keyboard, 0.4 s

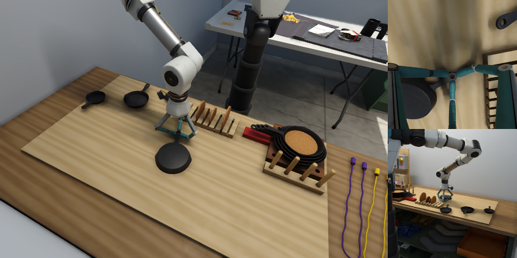R -27 604 511, 0 100 1, 91 0 41, 18, tips 0 -16 166, 13 8 166, -13 8 167. Base. Camera 596, 4 73 68, 100 -6 0

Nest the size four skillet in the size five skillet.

> r14 i3 x15 thumb 0 -1 1 index 1 0 1 middle -1 1 1
